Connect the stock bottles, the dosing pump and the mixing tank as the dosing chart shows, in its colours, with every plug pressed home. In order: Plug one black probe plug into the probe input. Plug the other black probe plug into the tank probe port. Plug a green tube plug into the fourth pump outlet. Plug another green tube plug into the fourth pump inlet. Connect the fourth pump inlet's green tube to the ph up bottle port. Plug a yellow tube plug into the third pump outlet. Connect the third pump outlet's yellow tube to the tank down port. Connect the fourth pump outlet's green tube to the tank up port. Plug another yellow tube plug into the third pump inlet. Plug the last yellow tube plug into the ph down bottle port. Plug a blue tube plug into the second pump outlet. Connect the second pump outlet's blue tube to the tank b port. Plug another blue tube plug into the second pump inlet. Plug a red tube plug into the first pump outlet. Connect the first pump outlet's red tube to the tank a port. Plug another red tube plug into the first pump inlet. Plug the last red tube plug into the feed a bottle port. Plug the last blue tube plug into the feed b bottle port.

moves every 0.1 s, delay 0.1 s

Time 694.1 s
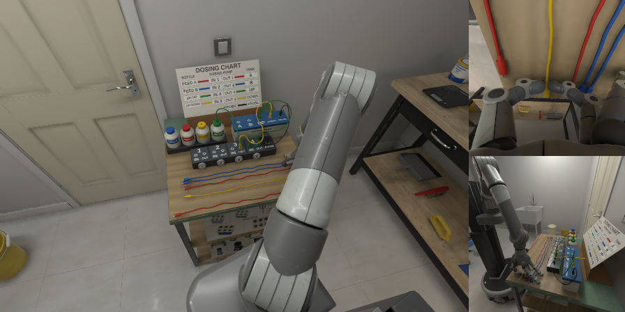C550 R578720407515599504477500597001t500485658i530625657m500510660r470625657e554569353 E472550

Rt500505497i500498502m500491495r500497503
Rt500510494i500493506m500484490r500493506
Rt500508496m500489494r500493506
Ri500492507r500492506
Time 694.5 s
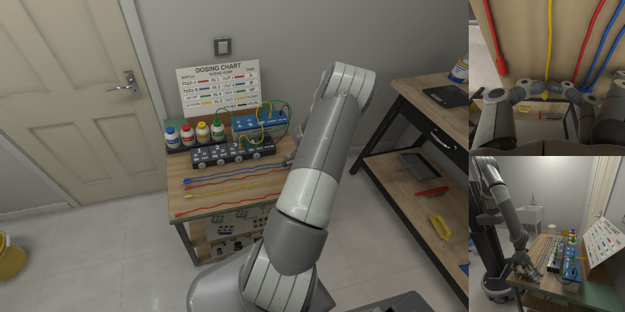C550 R578720407515599504477500597000t500487658i530622660m500509660r470619662e555569353 E472550

R500501499t500509495i500492506m500487492r500492506
Rt500510494m500484490r500492506
Rt500512493i500492506m500482489r500492505
Rt500513492i500492506m500479487r500492505
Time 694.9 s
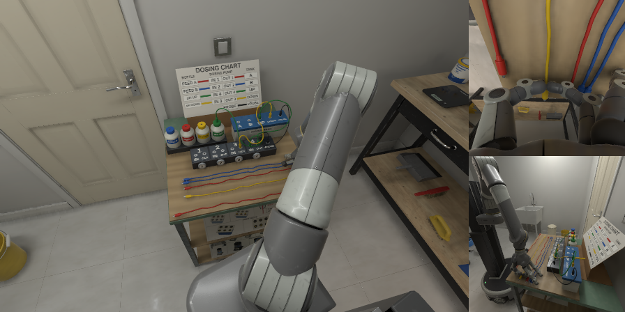C550 R578720407515599505478499597000t500487658i530619662m500509660r470610668e555569352 E472550

Rt500515490m500477484r500492505
Rt500516490i500492506m500476483r500492505
Rr500493504
Ri500492506r500495503
